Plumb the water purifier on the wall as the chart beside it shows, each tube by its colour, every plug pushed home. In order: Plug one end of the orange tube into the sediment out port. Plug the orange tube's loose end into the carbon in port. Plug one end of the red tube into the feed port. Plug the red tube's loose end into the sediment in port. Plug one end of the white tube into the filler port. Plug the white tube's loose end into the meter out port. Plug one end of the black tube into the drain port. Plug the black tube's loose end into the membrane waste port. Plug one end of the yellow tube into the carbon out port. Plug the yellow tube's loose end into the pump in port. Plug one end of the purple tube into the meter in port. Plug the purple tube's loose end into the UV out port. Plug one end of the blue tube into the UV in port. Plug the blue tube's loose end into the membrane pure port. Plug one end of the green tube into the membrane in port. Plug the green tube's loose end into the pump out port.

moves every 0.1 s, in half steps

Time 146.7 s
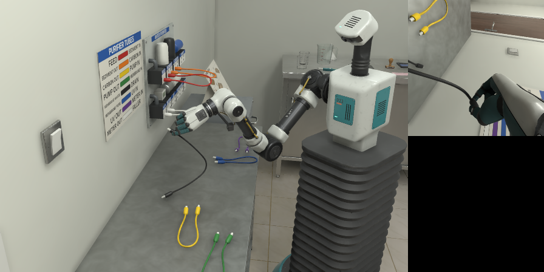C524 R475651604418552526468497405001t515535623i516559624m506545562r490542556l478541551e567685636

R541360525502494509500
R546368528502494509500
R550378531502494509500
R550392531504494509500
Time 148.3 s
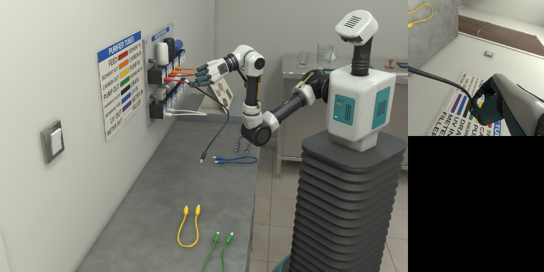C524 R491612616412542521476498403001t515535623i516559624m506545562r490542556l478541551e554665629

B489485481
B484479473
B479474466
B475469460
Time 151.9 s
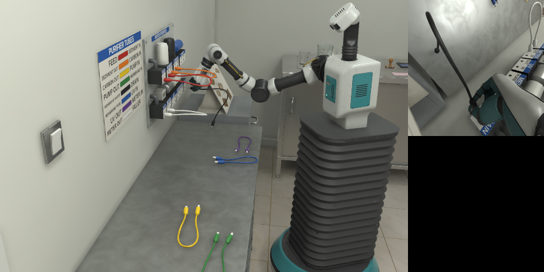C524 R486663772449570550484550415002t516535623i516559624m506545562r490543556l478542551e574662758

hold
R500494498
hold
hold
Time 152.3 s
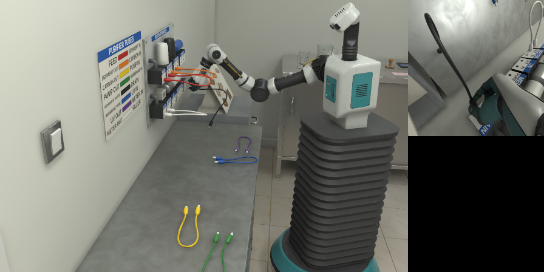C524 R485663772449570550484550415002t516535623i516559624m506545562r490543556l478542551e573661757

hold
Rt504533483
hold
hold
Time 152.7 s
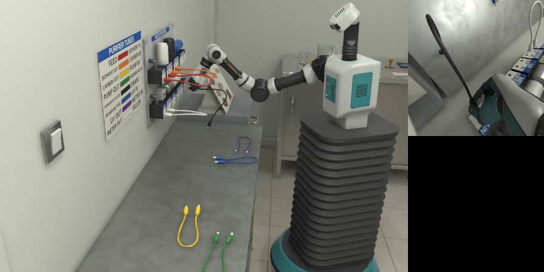C524 R485663772449570550484550415002t516535623i516559624m506545562r490543556l478542551e573661757

hold
hold
hold
hold
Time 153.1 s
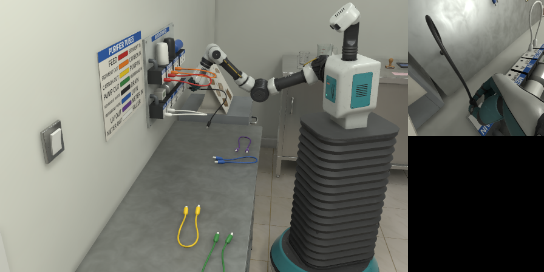C524 R485663772449570550484550415002t516535623i516559624m506545562r490543556l478542551e573661757

hold
hold
hold
hold
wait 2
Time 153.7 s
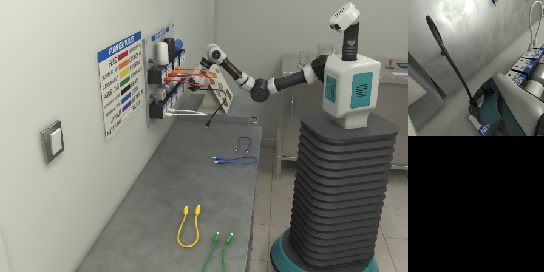C524 R485663772449570550484550415002t516535623i516559624m506545562r490543556l478542551e573661757

hold
hold
hold
hold
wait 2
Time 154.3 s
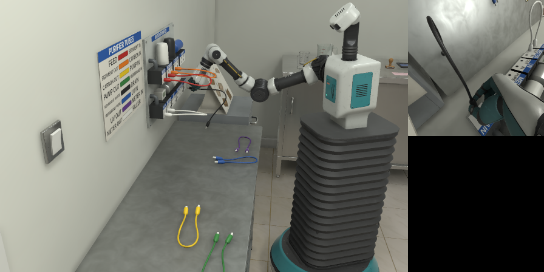C524 R485663772449570550484550415002t516535623i516559624m506545562r490543556l478542551e573661757

Rt503533483i507465480
hold
hold
hold
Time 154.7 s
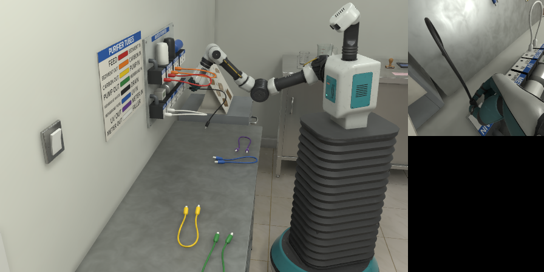C524 R485663772449570550484550415001t514535623i516559625m506545562r490543556l478542551e573661757

hold
hold
hold
hold
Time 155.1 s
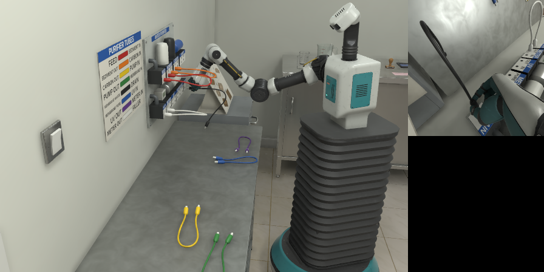C524 R485663772449570550484550415001t513536623i517559625m506545562r490543556l478542551e573661757

hold
Rt508533484
hold
hold
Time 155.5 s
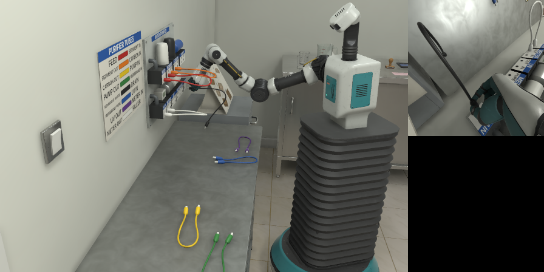C524 R485663772449570550484550415001t513536623i517559625m506545562r490543556l478542551e573661757

hold
hold
Rt509533483
hold
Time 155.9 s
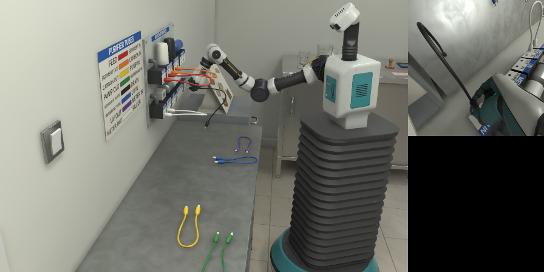C524 R485663772449570550484550415001t513535623i517559625m506545562r490543556l478542551e573661757

hold
hold
hold
hold
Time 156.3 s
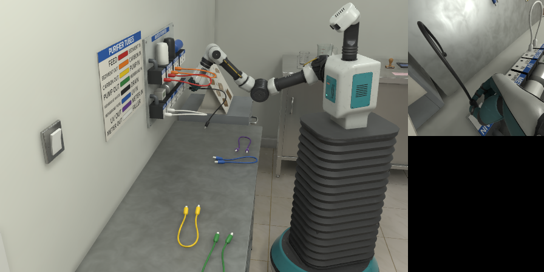C524 R485663772449570550484550415001t514535623i517559625m506545562r490543556l478542551e573661757

hold
hold
hold
hold
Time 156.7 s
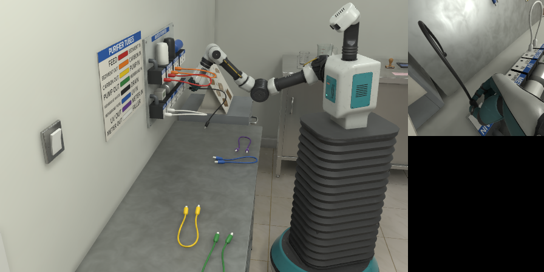C524 R485663772449570550484550415002t514535623i517559625m506545562r490543556l478542551e573661757

hold
hold
Rt509534483i507466481
hold
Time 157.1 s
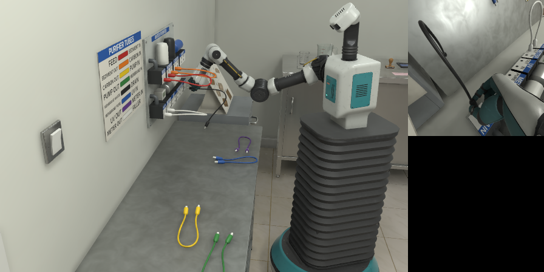C524 R485663772449570550484550415002t516535623i516559624m506545562r490543556l478542551e573661757

hold
hold
hold
Rt501533483
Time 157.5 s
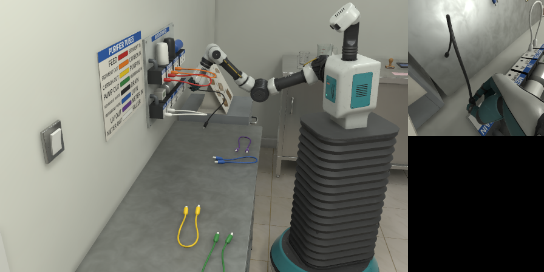C524 R485663772449570550484550415001t521535623i516559625m506545562r490543556l478542551e573661757

hold
hold
hold
hold
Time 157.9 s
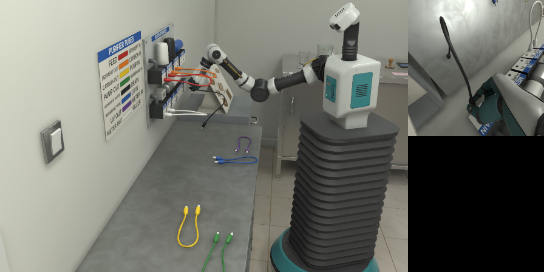C524 R485663772449570550484550415001t521535623i516559625m506545562r490543556l478542551e573661757

Rt499533483i508466480
hold
hold
hold
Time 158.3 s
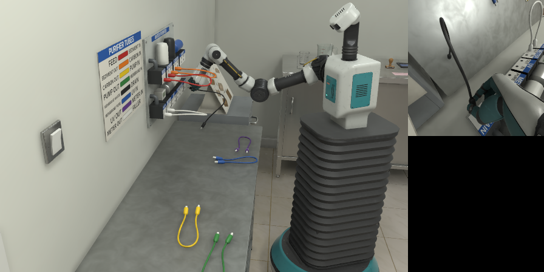C524 R485663772449570550484550415001t520535623i516559625m506545562r490543556l478542551e573661757

Rt499533483i508465480
hold
hold
hold
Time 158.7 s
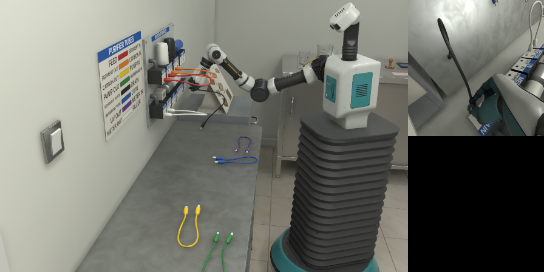C524 R485663772449570550484550415001t519535623i516559625m506545562r490543556l478542551e573661757

Rt499533483i508465479
hold
hold
hold
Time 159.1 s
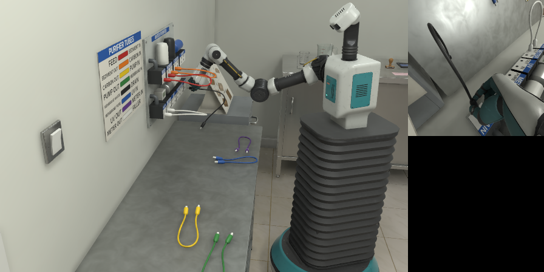C524 R485663772449570550484550415001t513536623i516559625m506545562r490543556l478542551e573661757

hold
hold
hold
Rt509532484
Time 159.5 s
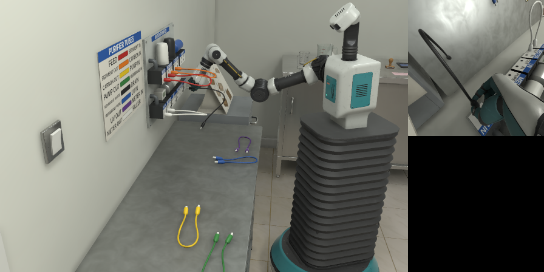C524 R485663772449570550484550415001t510536622i516559625m506545562r490543556l478542551e573661757

hold
hold
hold
hold
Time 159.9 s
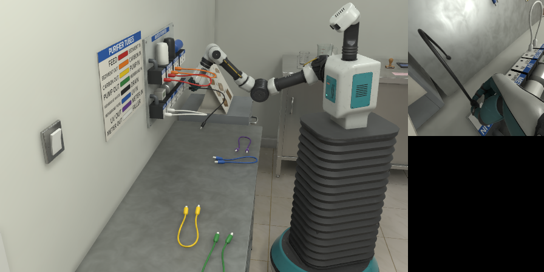C524 R485663772449570550484550415001t510536622i516559625m506545562r490543556l478542551e573661757

hold
Rt511532484
hold
hold
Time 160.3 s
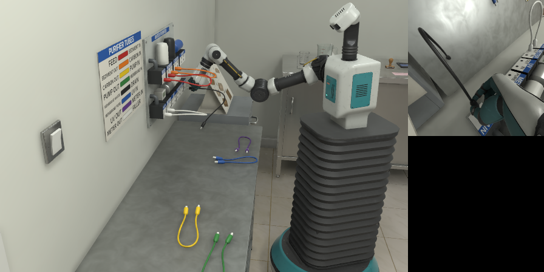C524 R485663772449570550484550415001t513536623i516559625m506545562r490543556l478542551e573661757

hold
hold
hold
hold
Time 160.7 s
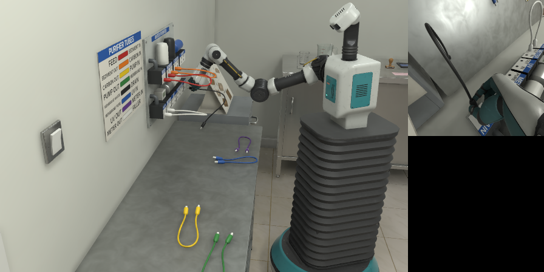C524 R485663772449570550484550415002t516535623i516559625m506545562r490543556l478542551e573661757

hold
hold
hold
hold
hold
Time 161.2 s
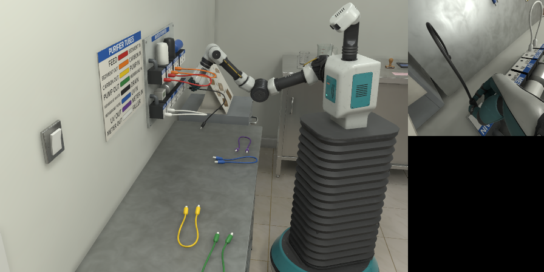C524 R485663772449570550484550415002t516535623i516559624m506545562r490543556l478542551e573661757

R498494500
R493494502
R491496502
R492498500
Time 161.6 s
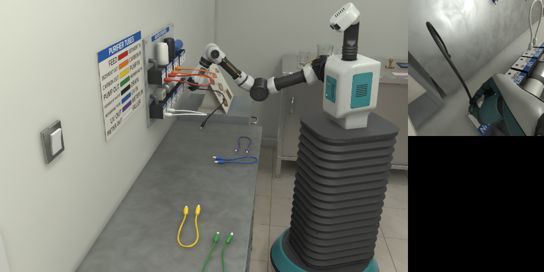C524 R484663773449570550484550415002t516535623i516559624m506545562r490543556l478542551e572660756

R492496500
R494494500
R496494501500498498500
R498496501500494498500
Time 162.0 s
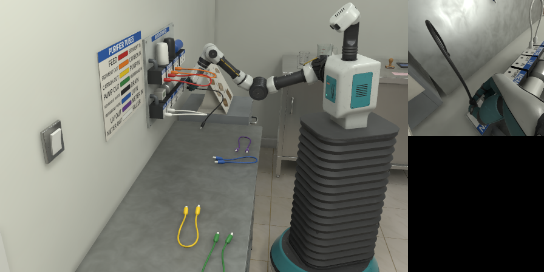C524 R482663773449570550485550415002t516535623i516559624m506545562r490543556l478542551e571658755

R497494503500492498500
R497494505499492498500
hold
Rt503533483i507466480
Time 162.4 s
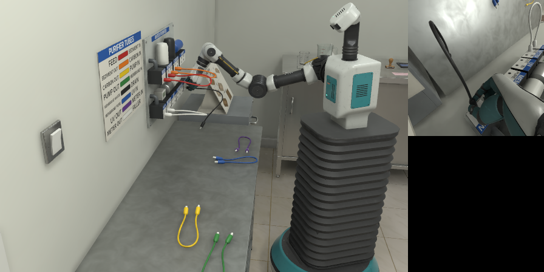C524 R481663773448571547490550414002t517535623i516559624m506545562r490543556l478542551e570655755

hold
hold
R496496501
R491496502
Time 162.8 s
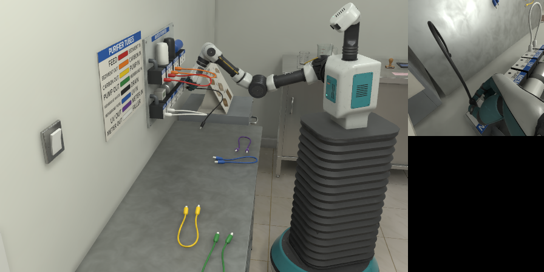C524 R481663774448571547490550414002t516535623i516559625m506545562r490543556l478542551e570655755

R489496503
R489494503
R489496503
R486496505
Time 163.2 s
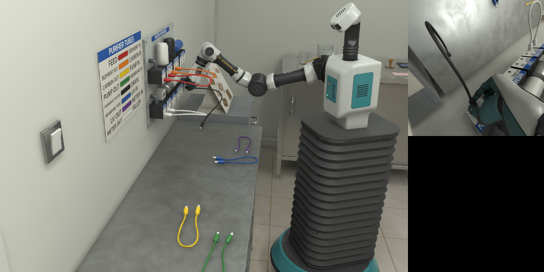C524 R480662774448572547490550414001t517535623i517559625m506545562r490543556l478542551e569653754

R484496504
R484496504
hold
R493496504501500502500
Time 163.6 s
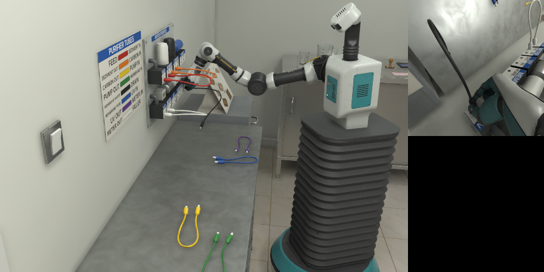C524 R479662774448572547491550414001t518536623i517559625m506545562r490543556l478542551e568651753

R497496503
R504498501
R508498500
R511496499
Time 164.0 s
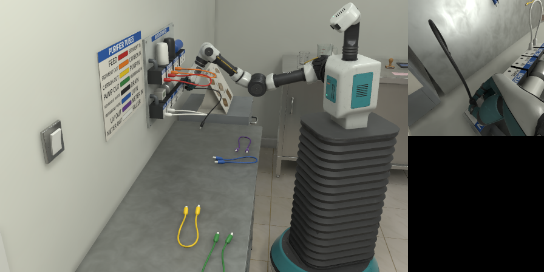C524 R479662774448571547490550414001t516535623i516559625m506545562r490543556l478542551e569653754

hold
hold
R502496499t502525489i505472486
R498496500t501509497i502490496
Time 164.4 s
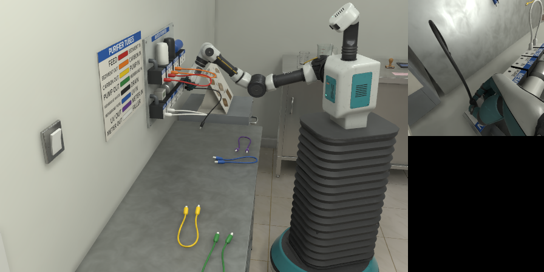C524 R479663774448571547490550414002t516535623i516559625m506545562r490543556l478542551e569654755

Rt500499500i500501500
Rt500497500i500503500
R500496500t500495500i500504500
R503496497t499491500i499508500m500499505r500498504l501498503
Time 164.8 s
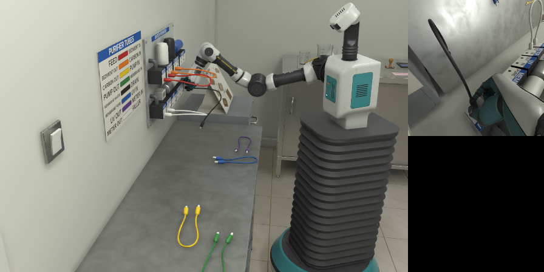C524 R479662774448571547490550414007t516532623i516563625m506545562r490543556l478542551e569653754

R514492479t500492501i499508500m500498507r500499504l500499502
R528490455t500496501i499503500m500498508r500498507l501498505
R540506434500508502500t500499501m500500506l500499503
R547530421498520501500m500501505r500500504
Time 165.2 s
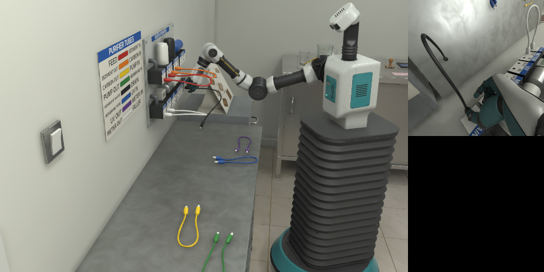C524 R483662766448571548488550414016t515525624i515569625m506542571r490540563l478540556e571659752

R554548427495538505500m500500502r500500502l500500502
R558552441492550508500m500501502r500500502
R563550454489554512500r500500502
R565542463486554513500l501500502
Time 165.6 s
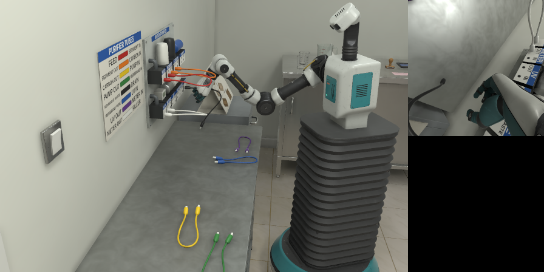C524 R495673754461571559459544420016t515525624i515569625m506543574r490540565l478539558e580677745

R566538467484552515500
R563530471483548516500
R559524478484542515500
R550516484484534513500
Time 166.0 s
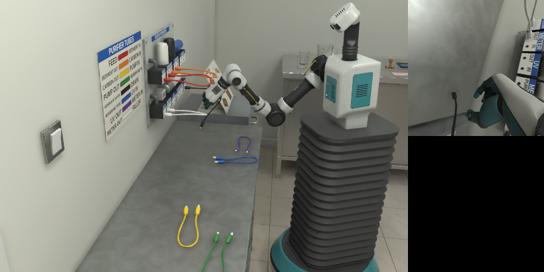C524 R509680749474575561430529435016t515525624i515569625m506544574r490541566l479539559e592689739

R540512488487526509500
R532508489492520508500
R520502495495512505500
hold
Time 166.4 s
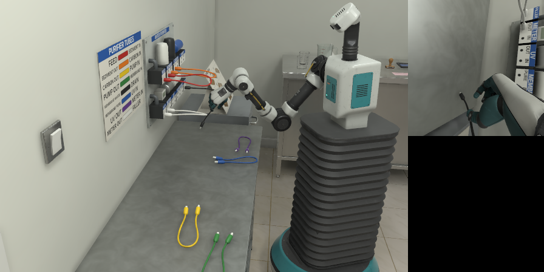C524 R515683747478578559419520444016t515525624i515569625m506544574r490541566l479539559e598694737

R502496499
hold
B501499500
B507496500
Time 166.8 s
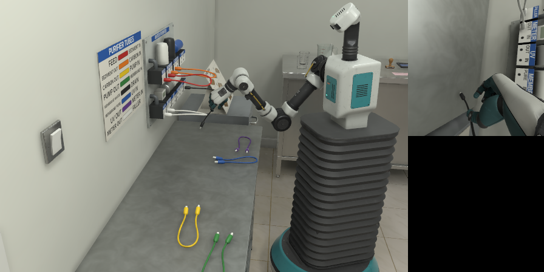C524 R515683747479578559419520444016t515525624i515569625m506544574r490541566l479539559e598694737

B517492500
B526488500
B529486500
B523489500
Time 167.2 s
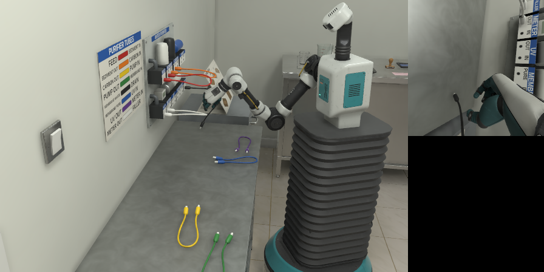C524 R505683750479578558419520444016t515525624i515569625m506544574r490541566l479539559e588694740

B512494500
hold
hold
hold
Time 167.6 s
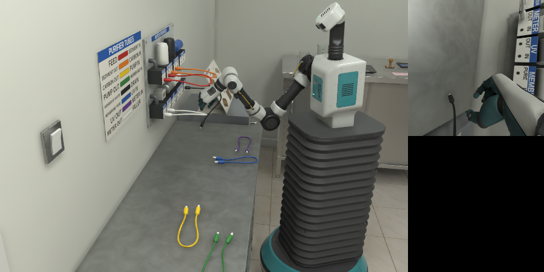C524 R503682750478578559419519444016t515525624i515569625m506544574r490541566l479539559e585694740

hold
hold
hold
hold
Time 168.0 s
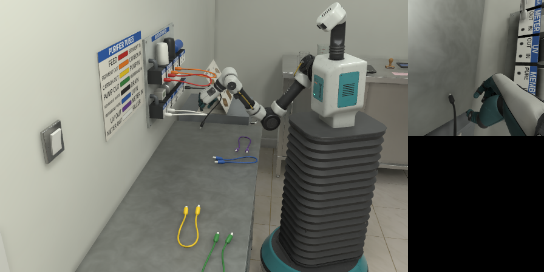C524 R502683750479578558419520444016t515525624i515569625m506544574r490541566l479539559e585694740

hold
hold
hold
R500502502498512500500
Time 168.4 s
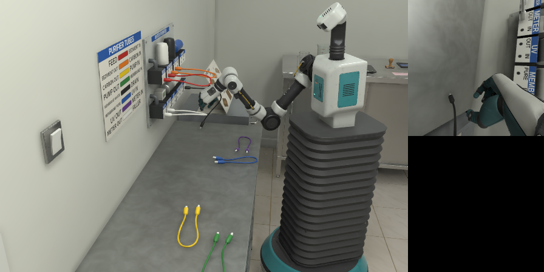C524 R502683750479578559419520444016t515525624i515569625m506544574r490541566l479539559e585694740

R496510507496526501500
R496516509491538502500
R495518513491548502500
R495520513493556504500
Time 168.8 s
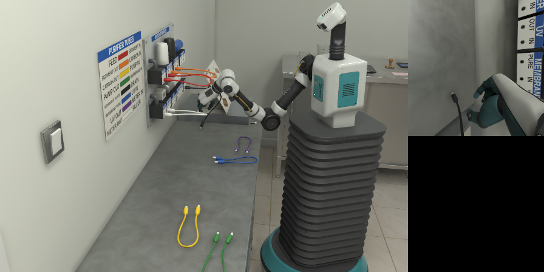C524 R501687752493581558408517465016t515525624i515569625m506544574r490541566l479539559e584694737

R493524511494560507500
R494522507498562510500
R495518505501560513500
R493516502504560516500
